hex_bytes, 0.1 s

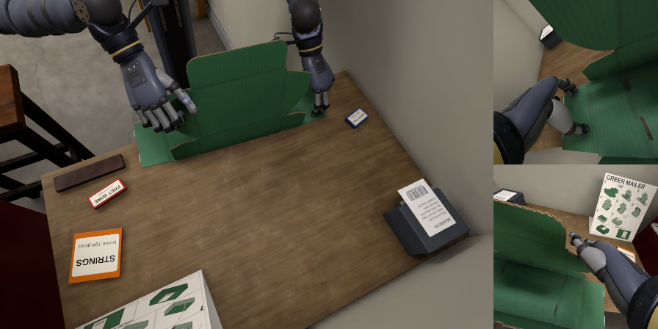R -120 477 332, 41 91 10, 21 1 -98, 0, tips 64 95 79, 23 72 101, 5 75 107, -13 70 101, -31 62 87. L 202 614 467, -5 100 -5, -59 2 81, 73, tips 15 -3 124, 24 -91 125, 7 -90 125, -10 -40 66, -21 -39 59. Base. Camera 631, 4 92 39, 100 -5 0

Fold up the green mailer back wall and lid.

7C473186E84B7AB7ECFFF8008008008008008008008008008008008008008008008008008008008008003BD800800800800800800800800800800800800800800800800800800
